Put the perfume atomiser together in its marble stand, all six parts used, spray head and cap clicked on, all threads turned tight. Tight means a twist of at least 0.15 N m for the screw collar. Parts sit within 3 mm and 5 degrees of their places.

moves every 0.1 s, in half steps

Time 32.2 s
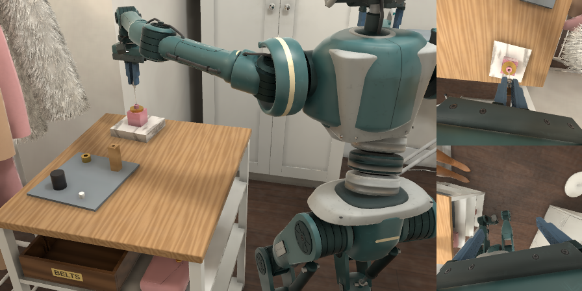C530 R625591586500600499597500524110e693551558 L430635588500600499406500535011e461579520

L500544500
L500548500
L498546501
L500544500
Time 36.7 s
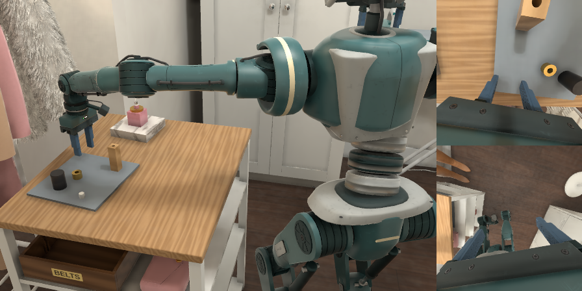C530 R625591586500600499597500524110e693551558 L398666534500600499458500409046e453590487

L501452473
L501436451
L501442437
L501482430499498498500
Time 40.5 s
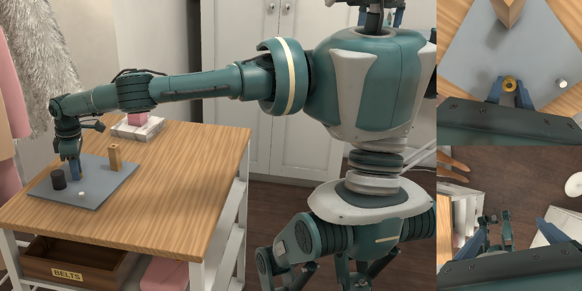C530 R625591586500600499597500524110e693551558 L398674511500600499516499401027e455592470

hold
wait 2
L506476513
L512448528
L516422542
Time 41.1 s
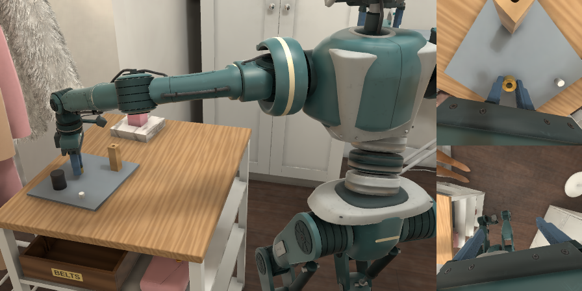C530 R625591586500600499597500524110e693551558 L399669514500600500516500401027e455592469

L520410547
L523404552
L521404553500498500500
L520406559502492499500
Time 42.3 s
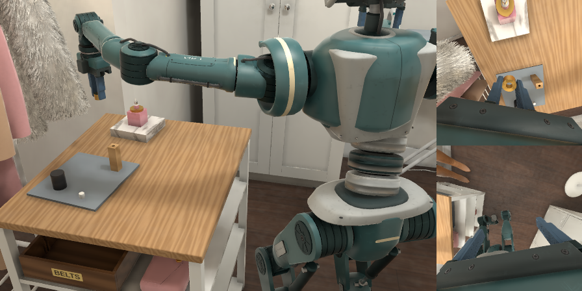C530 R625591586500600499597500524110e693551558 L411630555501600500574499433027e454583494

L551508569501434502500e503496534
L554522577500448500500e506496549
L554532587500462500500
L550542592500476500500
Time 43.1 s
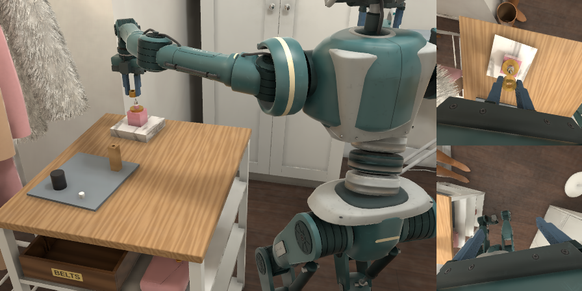C530 R625591586500600499597500524110e693551558 L430643587500600499596499472027e460585518

L503506512501500502500
hold
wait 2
L500500500
L500502500
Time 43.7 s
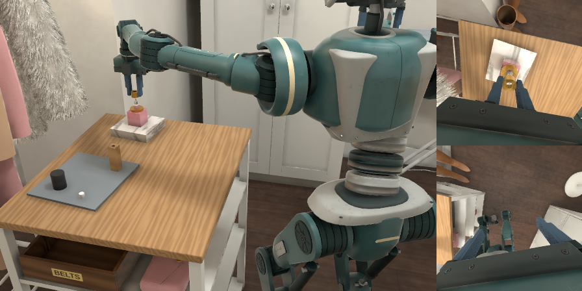C530 R625591586500600499597500524110e693551558 L430644588500600500596500472027e460585520

L500508500
L500516500
L500522500
L500524500
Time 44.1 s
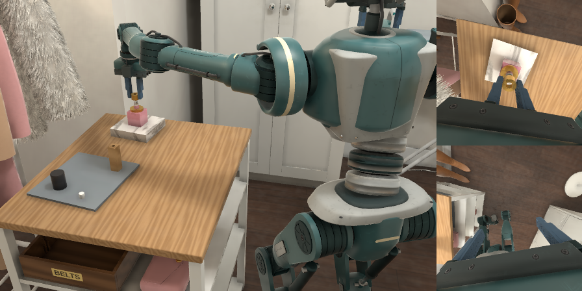C530 R625591586500600499597500524110e693551558 L430647588500600500596500472027e460586520

L500522500
L500520500
L500516500
L500512500
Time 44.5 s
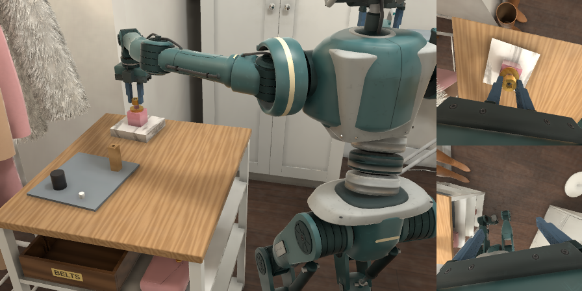C530 R625591586500600499597500524110e693551558 L430651588500600500596500472027e460588520

L500510500
L500510500
L500510500
hold
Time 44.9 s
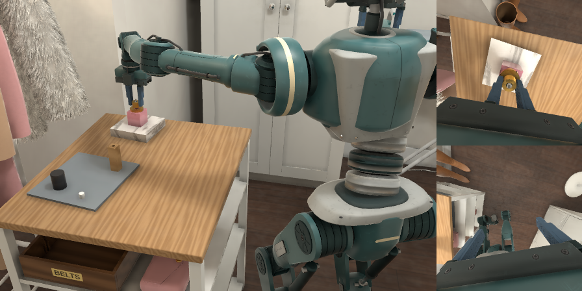C530 R625591586500600499597500524110e693551558 L430653588500600500596500472027e461589520

L500504500
hold
hold
L500504500500542500500
L500504500500586500500
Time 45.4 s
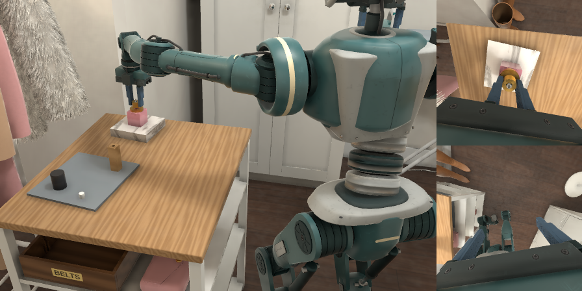C530 R625591586500600499597500524110e693551558 L430653588500600500589500455027e461589520

L500504500500608500500
L500504500500610500500
L500504500500608500500
L500504500500608500500
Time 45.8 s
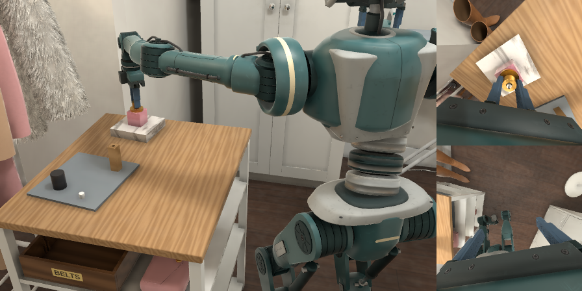C530 R625591586500600499597500524110e693551558 L430653588500600500532500405027e461589520

L500504500500610500500
L500504500500610500500
Re502500499 L500502500500610500500e501496502
L500502500500610500500
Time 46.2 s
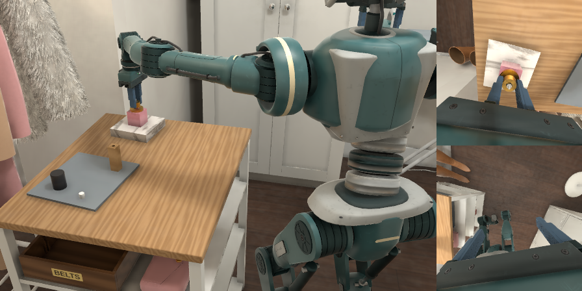C530 R625591586500600499597500524110e693551558 L430653588500600500456500410027e461590520

L500502500500608500500
L500502500500608500500
L500502500500608500500
L500502500500608500500
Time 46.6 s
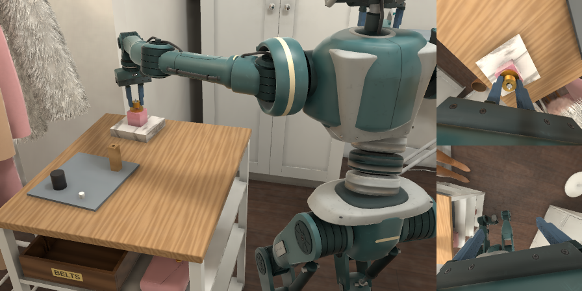C530 R625591586500600499597500524110e693551558 L430653588500600500406500467027e461590520

L500502500500608500500
L500502500500608500500
L500502500500608500500
L500502500500608500500
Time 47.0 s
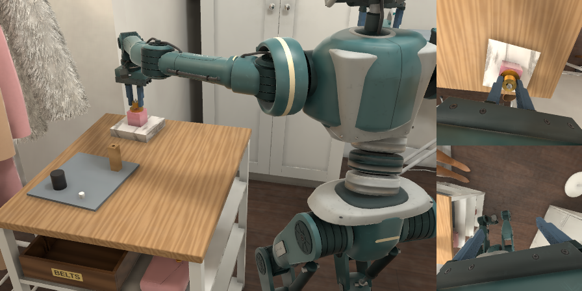C530 R625591586500600499597500524110e693551558 L430653588500600500410500543027e461590520

L500502500500608500500
L500502500500608500500
L500502500500608500500e498496501
L500502500500608500500
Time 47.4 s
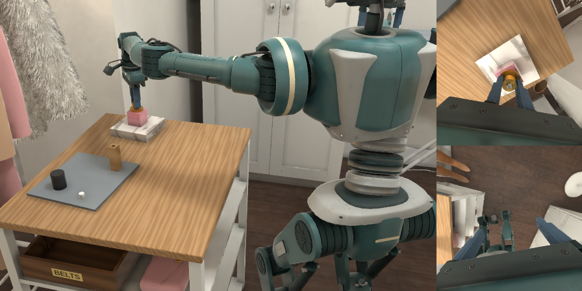C530 R625591586500600499597500524110e693551558 L430654588500600500465500594027e461591520

L500502500500608500500
L500502500500608500500
L500502500500608500500
L500502500500608500500
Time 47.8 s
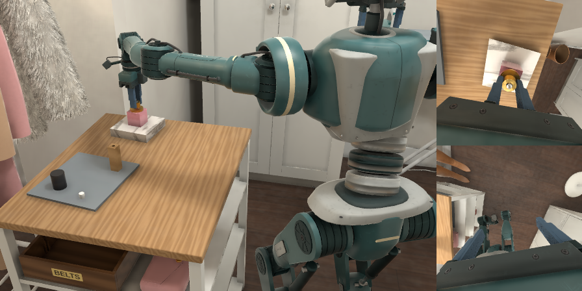C530 R625591586500600499597500524110e693551558 L430654588500600500541500591027e461591520

L500502500500608500500
L500500500500600500500
L500500500500564500500
L500500500500526500500
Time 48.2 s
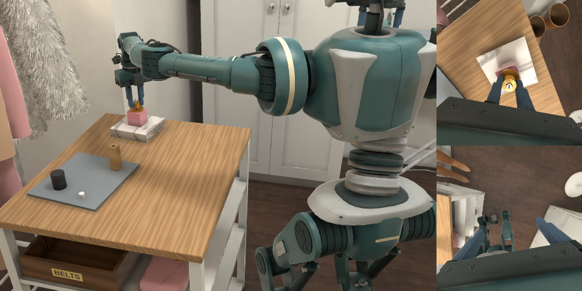C530 R625591586500600499597500524110e693551558 L430654588500600500584500554027e461591520

hold
hold
L500500500500500500511
hold
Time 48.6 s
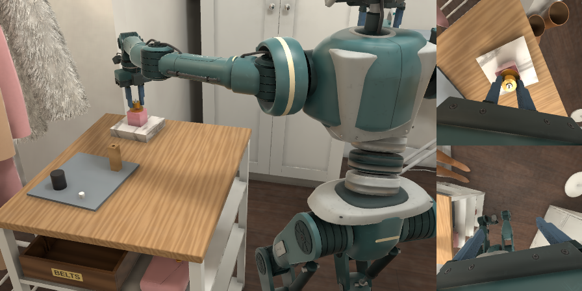C530 R625591586500600499597500524110e693551558 L430654588500600500585500553035e461591520

hold
hold
L500500500500492500500
L500500500500454500500
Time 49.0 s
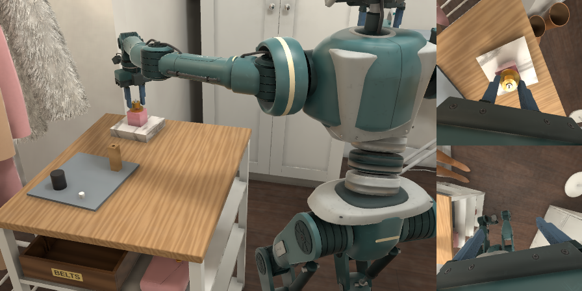C530 R625591586500600499597500524110e693551558 L430654588500600500582500558038e461591520

L500500500500410500500
L500500500500388500500e498492501
L500500500500384500500
L500500500500384500500
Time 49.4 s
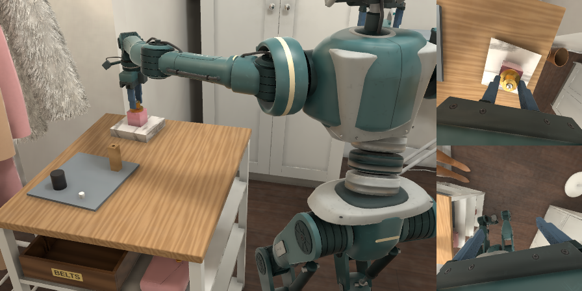C530 R625591586500600499597500524110e693551558 L430654588500600499517500599038e461590520

L500502500500384500500
L500500500500384500500
L500500500500384500500
L500500500500384500500
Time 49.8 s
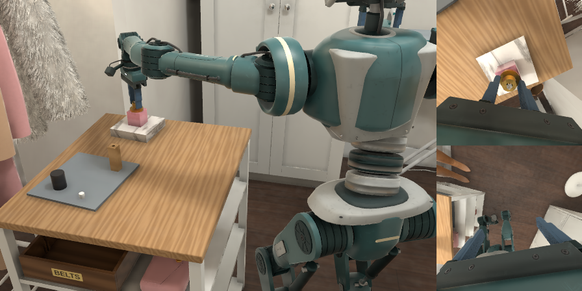C530 R625591586500600499597500524110e693551558 L430654588500600499438501578038e461590520

L500500500500384500500
L501500502500384500500
L500500500500382500500
L500500500501382502500
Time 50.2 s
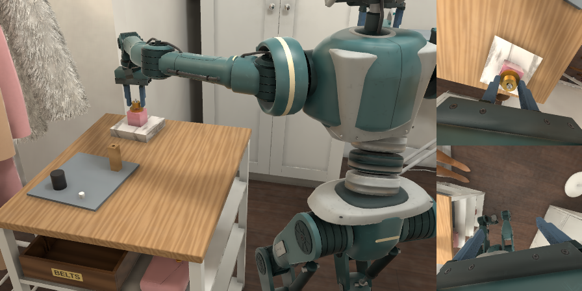C530 R625591586500600499597500524110e693551558 L430654588501600499400501506038e461591521

Re498500501 L500500500501384502500e499492498
L500500500500384500500
L500500500500384500500
L500500500500384500500
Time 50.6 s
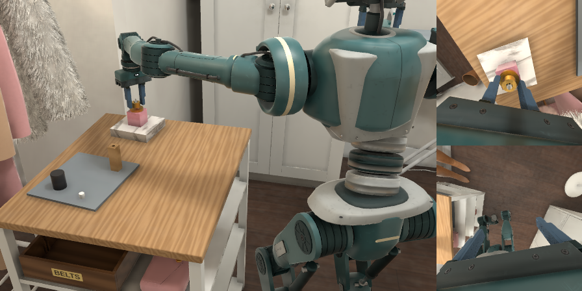C530 R625591586500600499597500524110e693551558 L430654588500600499428500431038e461590521

L500500500500384500500
L500500500500384500500
L500500500500384500500
L500500500500384500500
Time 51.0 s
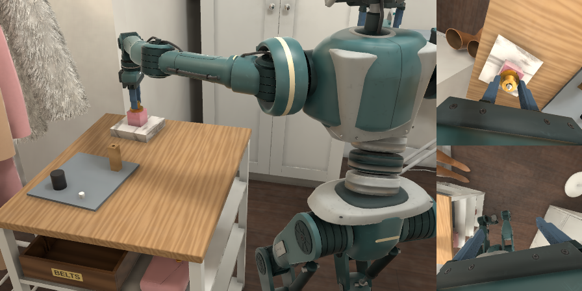C530 R625591586500600499597500524110e693551558 L430654588500600499503499400038e461590521

L500500500500384500500
Re498500501 L500500500500382500500e500492500
L500500500500384500500
L501498502500384500500
